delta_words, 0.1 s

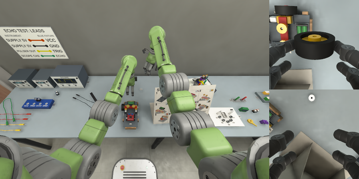R 122 517 582, 0 100 0, 68 0 74, 57, tips 19 -37 146, 18 37 146, -18 37 146, -18 -37 146. L -29 626 487, 1 100 -1, 0 1 100, 50, tips 19 33 146, 18 -33 148, -18 -44 147, -18 45 147. Base. Head 0 52. Camera 1604, 0 79 62, 100 0 0

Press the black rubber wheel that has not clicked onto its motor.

R right 5 tipaway 0t500500500i500501500m500501500r500500500 L right 5 tipaway 0 close 14t500492499i500510498m500500500r500500500 B500499500
